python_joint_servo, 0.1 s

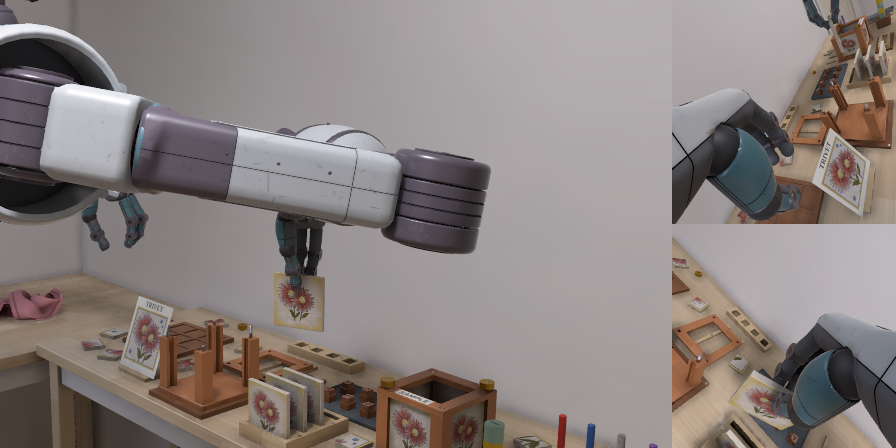R joints 86 44 -87 128 47 -72 63, 554 -15 273, 0 0 -100, 91 42 0, 3, tips 22 46 153, 34 70 155, 12 70 154. L joints 133 111 -129 121 104 -51 -40, 434 474 272, 13 -12 -98, -71 68 -17, 36, tips 22 -30 153, 34 -86 155, 9 -86 154. Torso joints 561. Base. Camera -369 -1225 652, 63 76 -18, 77 -64 2
right.servo_j([1.501, 0.766, -1.519, 2.227, 0.814, -1.264, 1.104])
right.gripper.move(0.003)
right.move_thumb(0.022, 0.046, 0.153)
right.move_index(0.034, 0.070, 0.155)
right.move_middle(0.012, 0.070, 0.154)
left.servo_j([2.325, 1.941, -2.250, 2.117, 1.819, -0.895, -0.690])
left.gripper.move(0.036)
left.move_thumb(0.022, -0.030, 0.153)
left.move_index(0.034, -0.086, 0.155)
left.move_middle(0.009, -0.086, 0.154)
torso.move(0.561)
base.move(0.000, 0.000, 0.000)

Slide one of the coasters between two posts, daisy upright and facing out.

right.servo_j([1.515, 0.738, -1.538, 2.192, 0.939, -1.102, 0.818])
right.gripper.move(0.000)
right.move_thumb(0.026, 0.080, 0.138)
right.move_index(0.030, 0.052, 0.147)
right.move_middle(0.008, 0.053, 0.145)
left.servo_j([2.323, 1.939, -2.255, 2.114, 1.819, -0.894, -0.691])
torso.move(0.562)
